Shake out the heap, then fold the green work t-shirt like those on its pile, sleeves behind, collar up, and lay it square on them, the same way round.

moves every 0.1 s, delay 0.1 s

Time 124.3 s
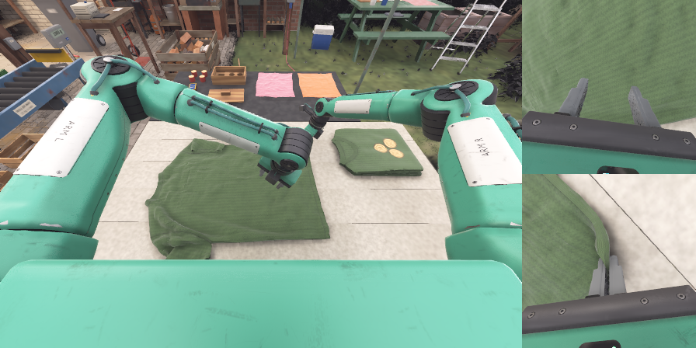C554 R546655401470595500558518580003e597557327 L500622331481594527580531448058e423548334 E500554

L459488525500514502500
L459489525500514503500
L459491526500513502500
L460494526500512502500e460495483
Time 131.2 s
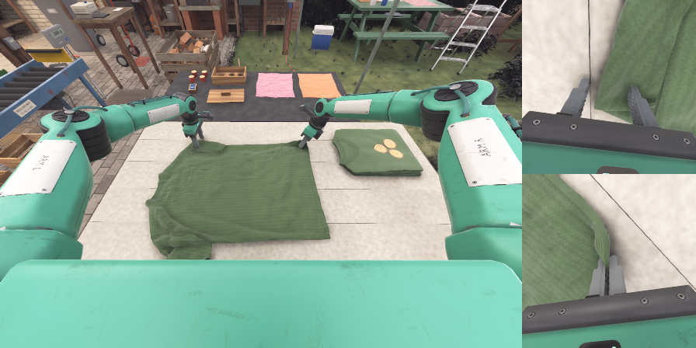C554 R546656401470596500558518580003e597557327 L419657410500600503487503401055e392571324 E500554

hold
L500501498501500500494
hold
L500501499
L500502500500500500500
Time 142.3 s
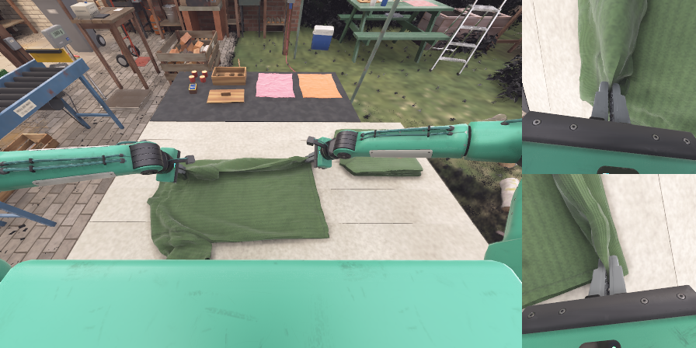C554 R547649373466583544509456589003e632557303 L419641351501588548493548412004e345560281 E500554

R499509496506495499500e505521493 L500521492505500500500
R500509497505496500500e504517494 L500519494504500500500
R500507497504497500500e502514496 L500514495503500500500
R500503498503498500500e502511496 L500509497503500500500
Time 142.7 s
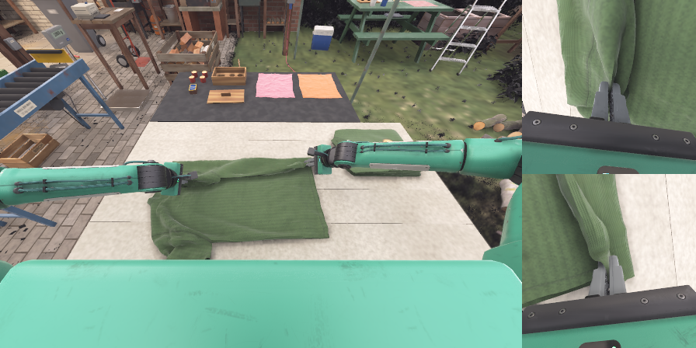C554 R547653372463579549501448586003e635565300 L419651348501584554493553416004e345565280 E500554

R500501498502498500500 L500505498
hold
hold
hold
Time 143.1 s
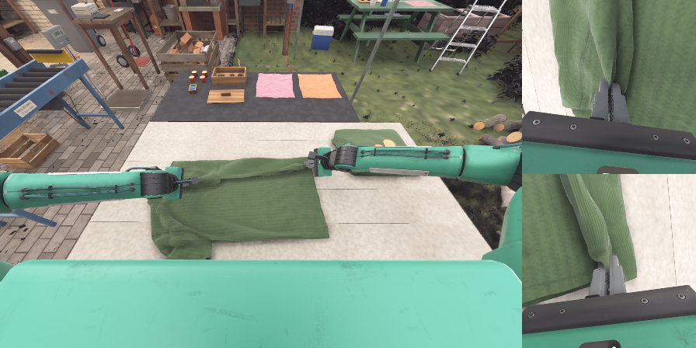C554 R547655371462578550499446584003e636568298 L419654347501583556493555417004e345567280 E500554

hold
R501500499
R502500500
L499499500
hold
L500499499
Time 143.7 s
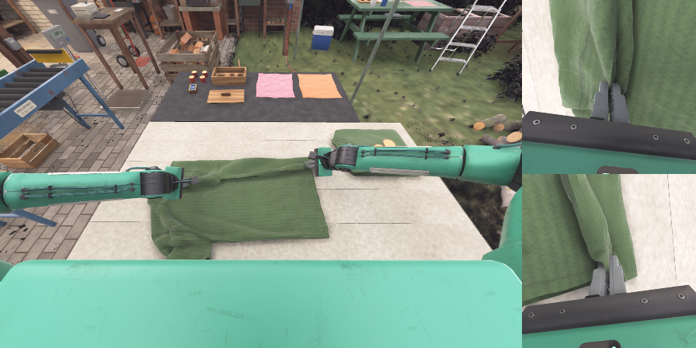C554 R548655371462578550499446584003e636568298 L419653347501583556493555417004e345567280 E500554

hold
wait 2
R500499499500500500510 L500499499500499500510
R500498498500500500514e500505499 L500498499500499500513
R500497498e501508497
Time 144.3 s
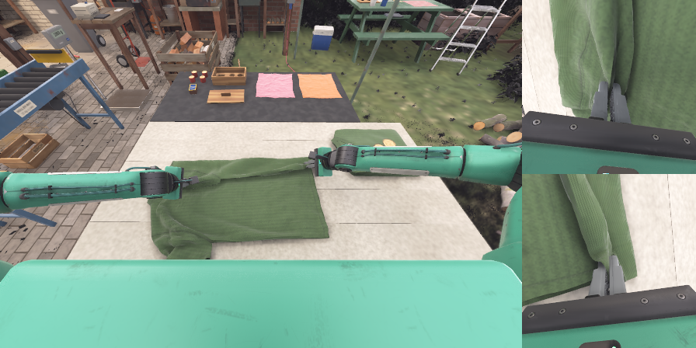C554 R548655371462578550499446584009e636568298 L419653347500583555494555417013e345567280 E500554

R500496497500500500508e501507497 L500496498500500500508
R501494496e503502496 L500494496
R503491495e504502494 L500491494
R506486493e508502489 L500486492
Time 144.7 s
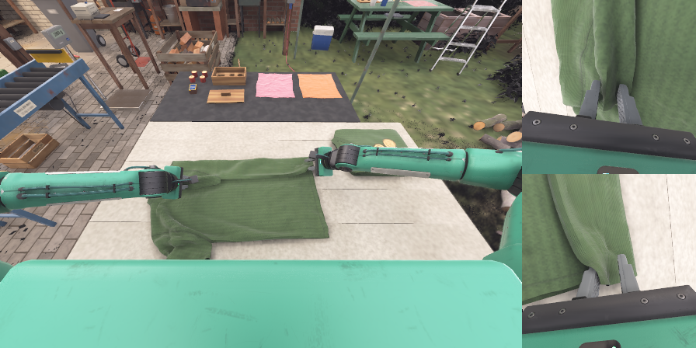C554 R548653371462578550499446584025e637570296 L419652346500583555494555417025e344566279 E500554

R508483490500500500503e510501486 L500482489500500500503
R508481488 L500480487
R508480487500501499505 L499479488500500500505
R508481483496502496500 L497480487496500500500
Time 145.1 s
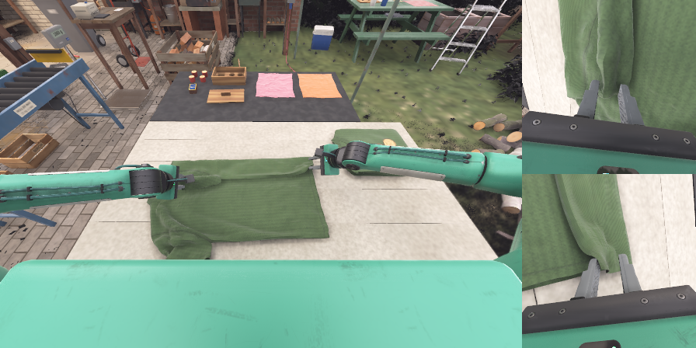C554 R551646367462578550499446584028e642570290 L419645342500583555494555417028e342564275 E500554

R507482478492502494506 L495480486491499500506
R507482475489503493500 L494480485488498500500
R506482474488504492505 L493480485487498499505
R506481473487503491500e498483505 L494479484487498499500
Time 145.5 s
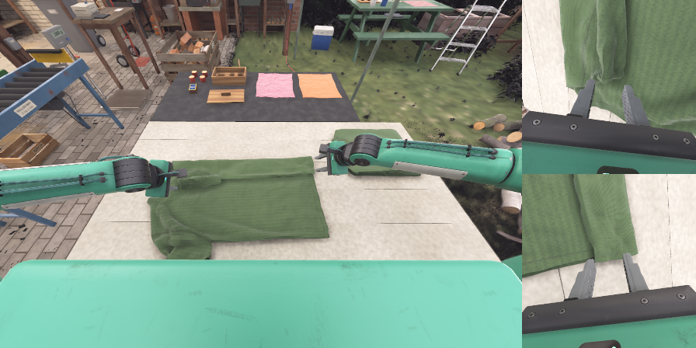C554 R554638358470585542498455589039e645564286 L417636337500589545495545411039e340559270 E500554

R506481472487503491506e497483506 L493479484487498500506
R506481472488504491500 L494479484487499500500
R506482473488504491504 L494480484487498500504
R506483475489503492500 L494481485488498499500
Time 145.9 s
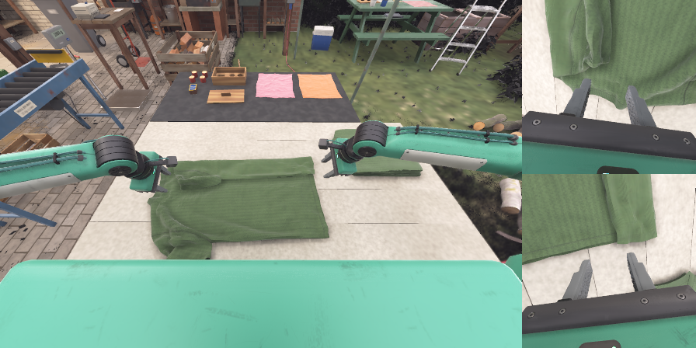C554 R557631346484595527499473596050e644558287 L415627330500596527498527404050e339556266 E500554

R505485478490503494500 L495483488490499499500
R504488483492502495500 L497487491493499500500
R503492489495501496500 L498491493495499500500
R501496494497501498500 L499496496
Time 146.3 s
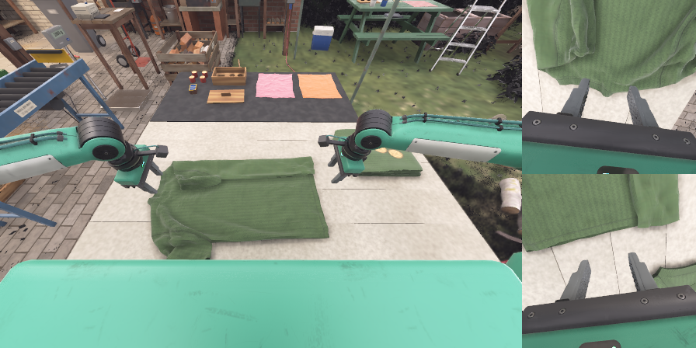C554 R559624337494599513500487599054e643554289 L412620325500599512500512401054e338554264 E500554

R500498497499501500503 L500498498499500500503
R501499499500500500500
hold
hold
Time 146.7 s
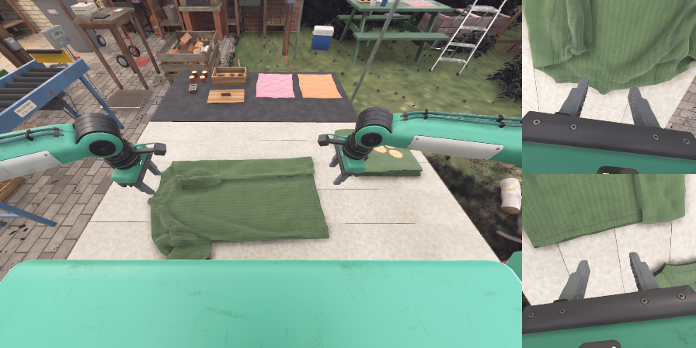C554 R559623336495599510501490599057e643554289 L412619324501600510500510400057e338554264 E500554

hold
L500500499 B496501500
B484504500
B469509500
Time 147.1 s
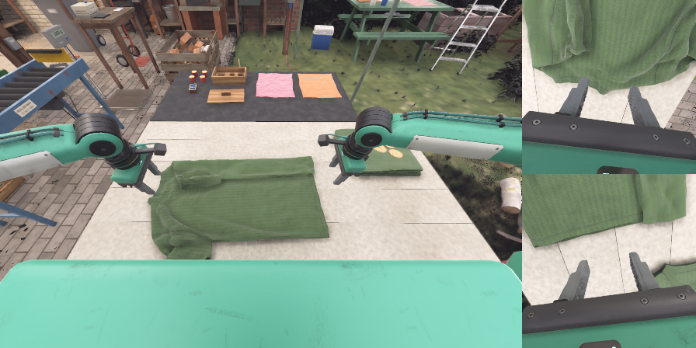C554 R559624335495599510501490600057e643553289 L412620323500600509500509400057e338554264 E500554

B457512500
B452513501
B455512501
R500501503 B465510500
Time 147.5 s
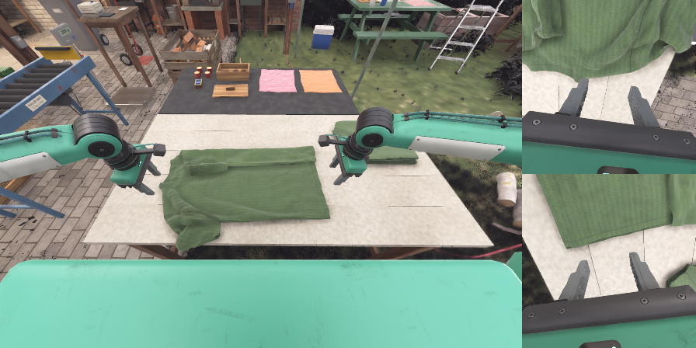C554 R559623335496599511501489599057e644554292 L412619324501599510500510401057e339554267 E500554

B480506500
hold
hold
hold
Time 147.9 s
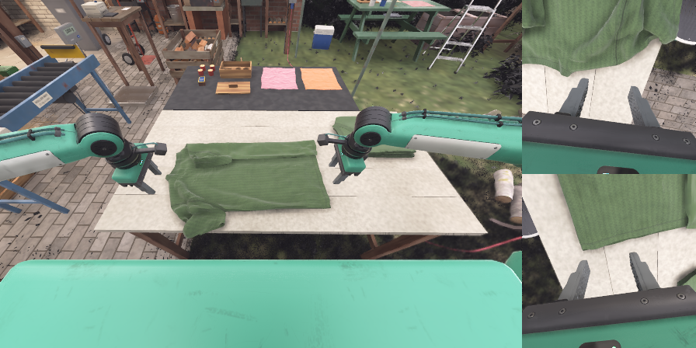C554 R559623336496599510501490599057e643554290 L412620325501600510500510400057e338554265 E500554

hold
hold
hold
hold
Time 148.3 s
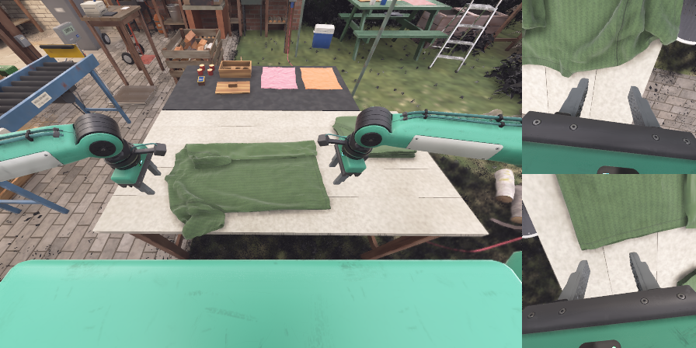C554 R559623336495599510501490599057e643554290 L412619324501600510500510400057e338554264 E500554

hold
hold
hold
R500503496 L506504495500499500500
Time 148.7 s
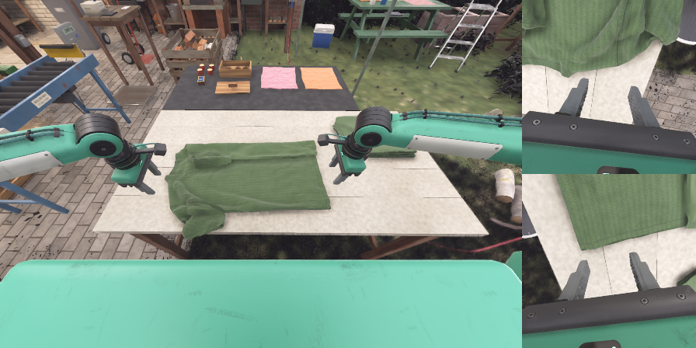C554 R559623336495599510501490599057e643554289 L412620324501600510500510400057e338554264 E500554

R500509493500500499497 L513511491499499500497
R500515489 L520517487497498500500
R500519486500500499500 L525521484497497500500
R500521485500500499500 L527524483497497500500
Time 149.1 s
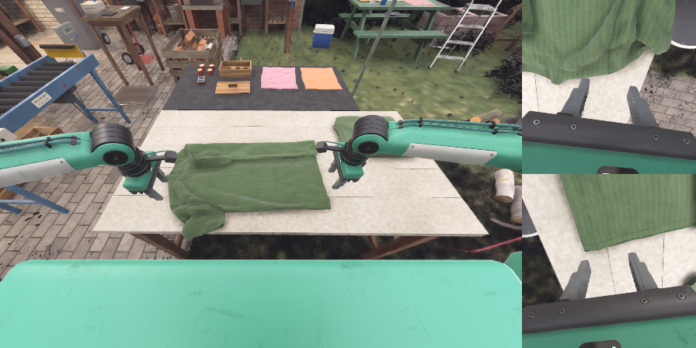C554 R559628332497599510501490599054e643555289 L418625320500600507503507400054e339554268 E500554

R499521486500500499497 L527524482497497499500
R499521486499500498500 L526524483497497499500
R499523487e496508505 L525526484497497500500e515508532
R499526490500500499500e497508505 L520528487498498500500
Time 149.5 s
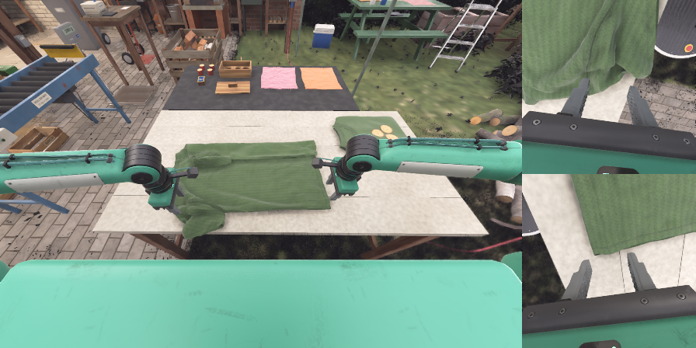C554 R558638327499600509501491600051e643560290 L430637313500600502508502400054e344558281 E500554

R500529492 L516530489499499500500
R500529494 L510530492
R500527496 L507527495
R500521498 L504521497500500499500
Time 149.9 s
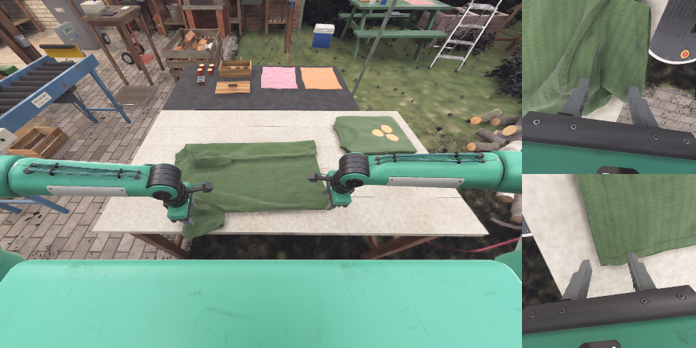C554 R558651324500600509501491600051e641565291 L436650309499600500509500400054e350564290 E500554

R499514498 L502515497
R499506498 L500507498
R500501499 L500501499500500500497
L500499500500500500508
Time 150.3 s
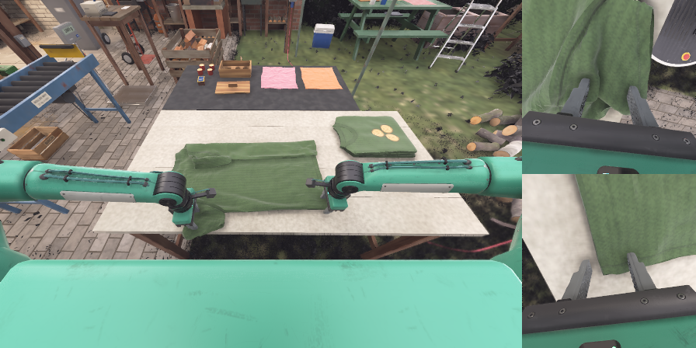C554 R558656323500600509501491600051e640568292 L437655308500600500509500400054e352568292 E500554

hold
hold
L500499499
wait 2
R500500499 L500500499
R500501499 L500501499
R500501499 L500502499
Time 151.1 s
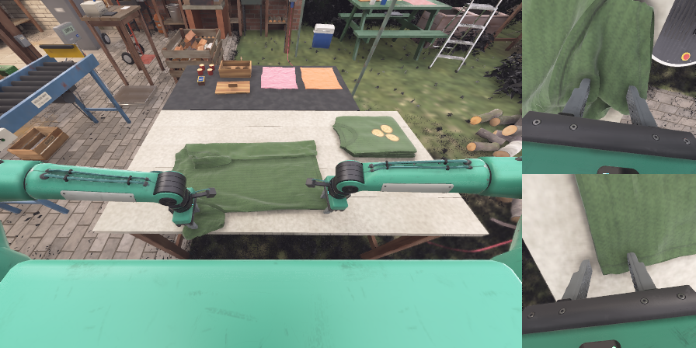C554 R558656323500600509501491600051e640568292 L437655308500600500509500400052e352568292 E500554

R500501500
R500502500 L500501499
L500502499
R500501499 L500502499
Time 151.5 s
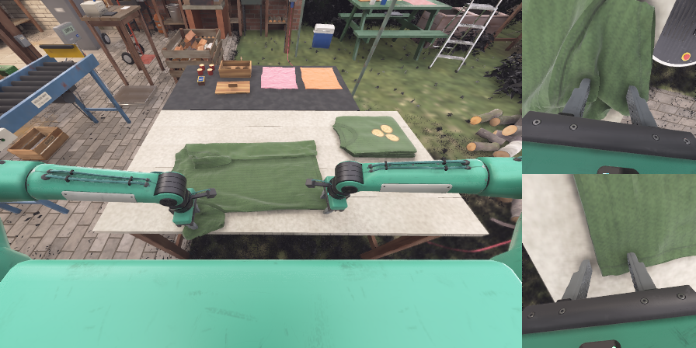C554 R558657324500600509501491600051e640569292 L437656308500600500509500400052e352568292 E500554

R500501499 L500502499
R500502499
L500501499
R500501500 L500502499
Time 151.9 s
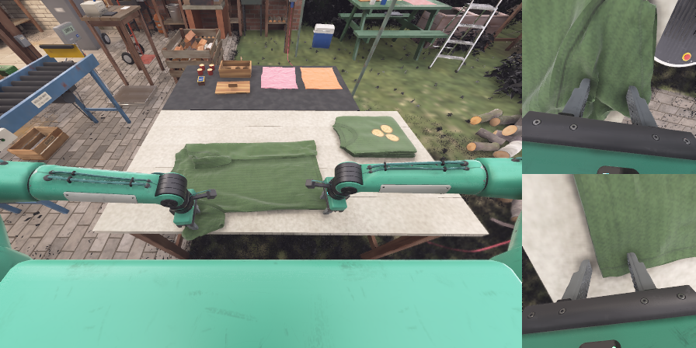C554 R558658323500600509501491600051e640569293 L436657308500600500509500400052e352569292 E500554

R500501500 L500502499
R500501499
L500500499
hold
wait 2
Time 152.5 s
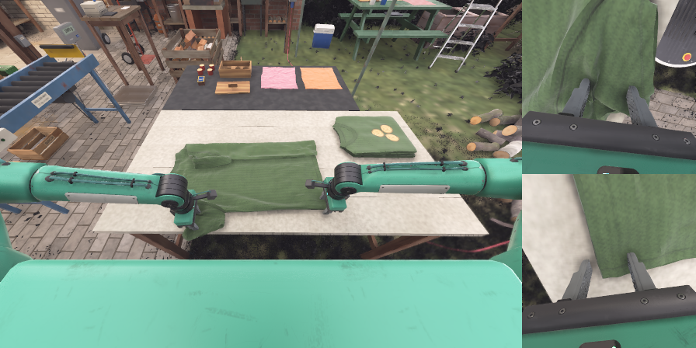C554 R558659324500600509501491600051e640570293 L436658308500600500509500400052e352569292 E500554

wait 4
L500501499
hold
L500501499
R500502500
R500502500500500500494 L500501499500500500493
R500501499
L500502500
R500501500
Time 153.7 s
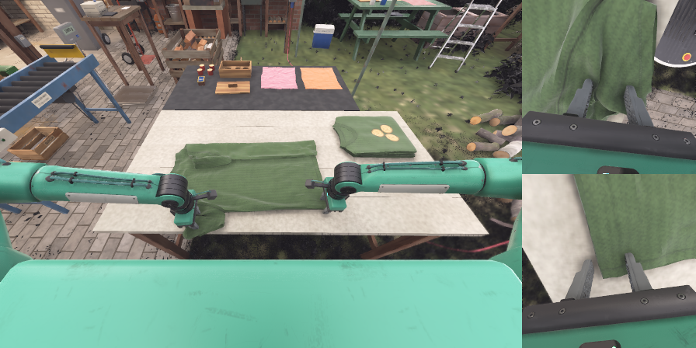C554 R558659324500600508500492600045e640570293 L437658308500600500509500400045e352569293 E500554

R500501500501500500495 L500501500500500500495
R500501501
R500501502501500500495 L500502500501500500495
R500501503
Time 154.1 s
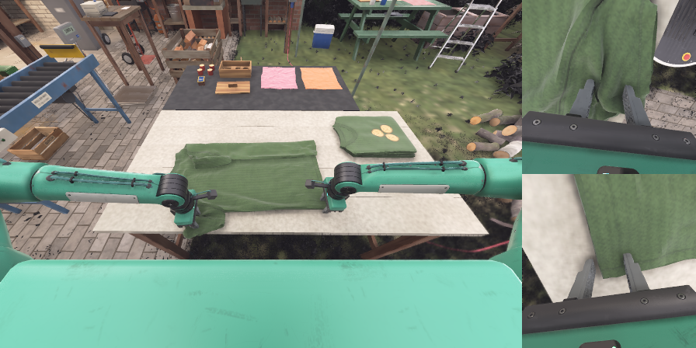C554 R558659324500600509500491600035e640570293 L437658309500600500509500400035e352569293 E500554

R500500503501500500493 L500501499500500500494
hold
R500500502500501500495 L500502500500500500495
R500501502
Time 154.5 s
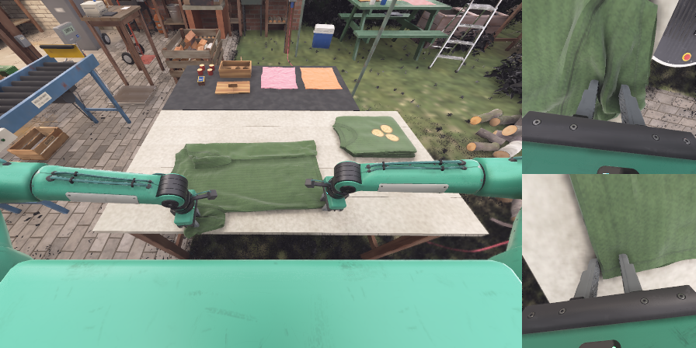C554 R558659325500600509500491600024e639570293 L437658308500600500509500400025e352569293 E500554

R499500502501500500495 L500501499500499500494
R499500502
R500501502500500500494 L500502500500500500494
R500501502
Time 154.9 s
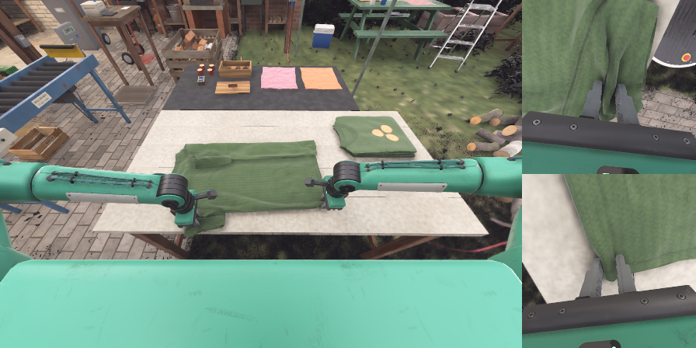C554 R558659326500600509501491600014e639570294 L437658308500600500510500400014e352569293 E500554

R500500501500500500496 L499501499501500500495
R500500502
R500501501500500500497 L500502499500500500497
R500501501
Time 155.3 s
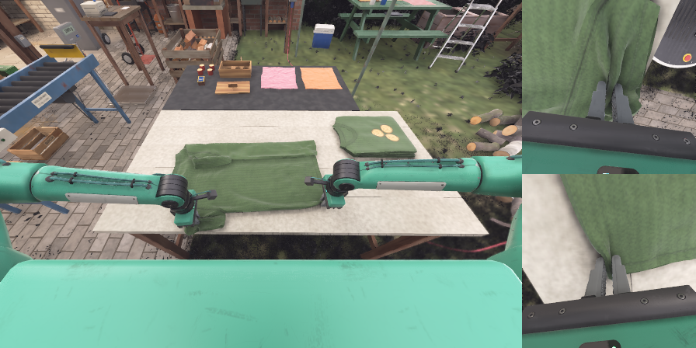C554 R558659327500600509501491600005e639570294 L437658308500600500510500400006e352569292 E500554

R500501501
R500501502
R500501502 L500501499
R500501502
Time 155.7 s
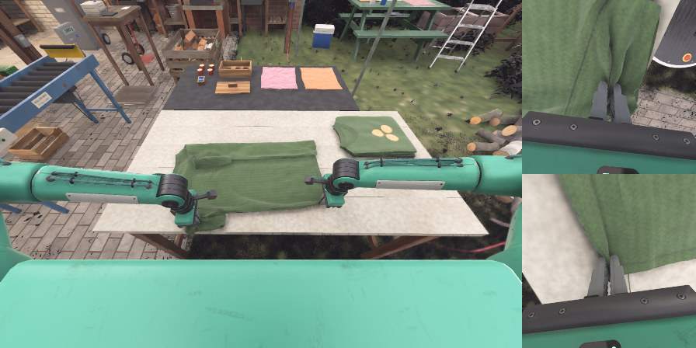C554 R558659328500600509501491600005e639570294 L437658309500600500510500400006e352570293 E500554

hold
hold
R500501500
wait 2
R501498500499500500500 L500496500499500500500
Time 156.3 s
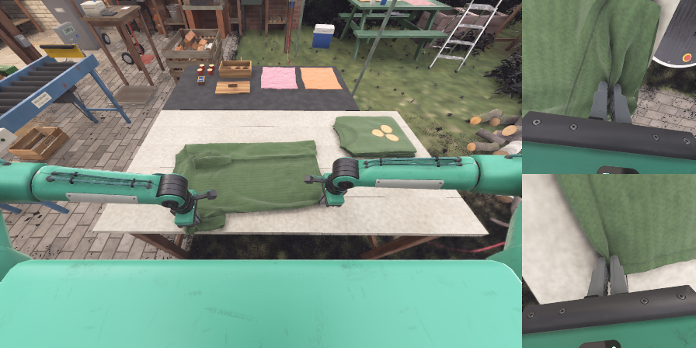C554 R558659329500600509501491600005e639570295 L437658308500600500510500400006e352570293 E500554

R501495501498500500500 L500489502498501500500
R500492501496500501500 L500480504497501500500
R500488501495499501500 L499475504495500500500
R500487503495499501500 L499473506495500500500
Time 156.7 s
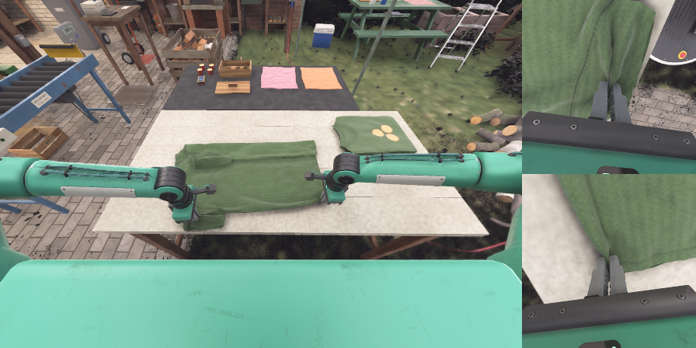C554 R558656329499600504501496600005e639569294 L437652310500600496509496400005e352567292 E500554

R500488504495500501500 L500474509496501500500
R500489505495500500500 L500476512496501500500
R500489506495500500500 L500477514495500500500
R500490507495500501500 L500478516495500500500e505487508
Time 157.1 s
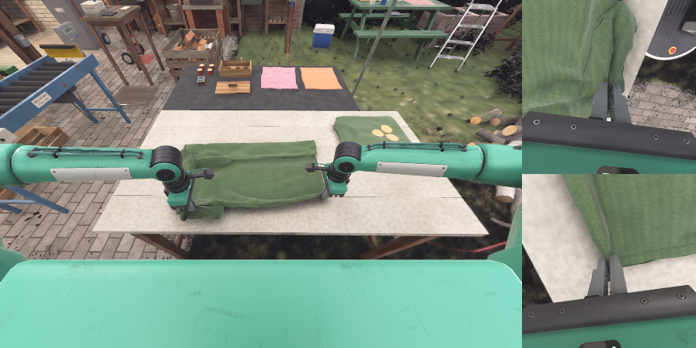C554 R558651331498600497500503600005e638566295 L436641314500599489508489401005e352562293 E500554

R500490508495500501500 L500480517496501500500e506488509
R500491509495499501500e496497506 L500481519496501500500e507491509
R500492509495499501500e493495509 L499483521496500500500e509493511
R500493510495500501500 L499486521495500500500
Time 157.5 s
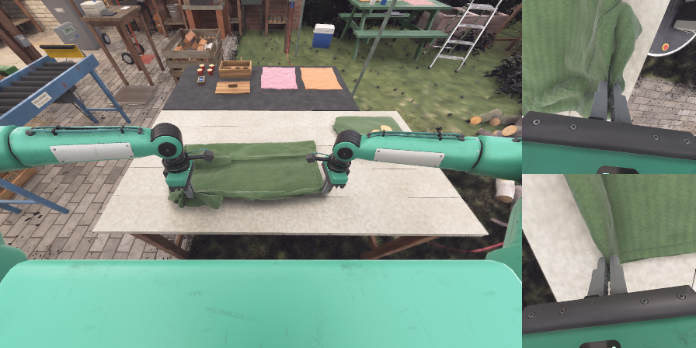C554 R558648335496599489499511599005e637565298 L436633323500598482507482402005e354557296 E500554

R499493511495500501500 L499487523496501500500
R499494510495500501500 L500490524496501500500
R500495511495500500500 L499492524496500500500
R500497512495499500500 L499494524496500500500
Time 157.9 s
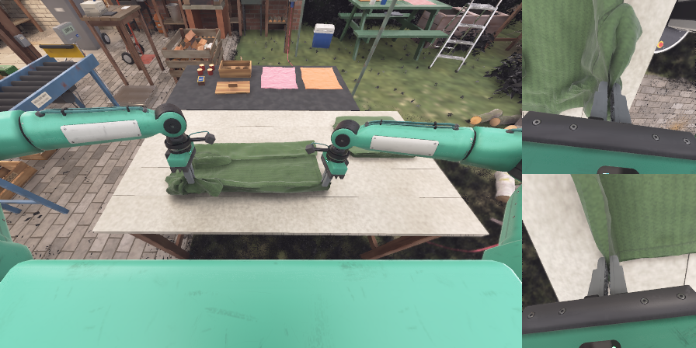C554 R558645340495598481499519598005e634563301 L436628333500597476506476403005e358555300 E500554

R500498512495499501500 L499496525496501500500
R500498512495500501500 L500499525495501500500e517499517
R500499511495500501500e490502510 L500502525496500500500
R500501511495500501500 L499504524496500500500
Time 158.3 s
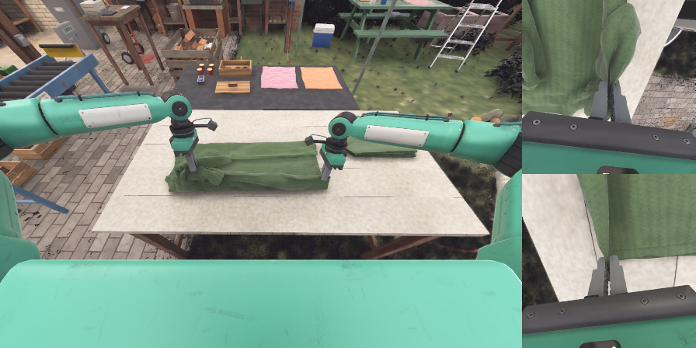C554 R558644346494596473498527596005e630563304 L436626345500595469505469405005e363553306 E500554

R500502511495500501500 L499506523496501500500
R499504510495499501500 L500511522496501500500
R500504511495499501500 L500512522496500500500
R500505509495500501500 L499515520495500500500
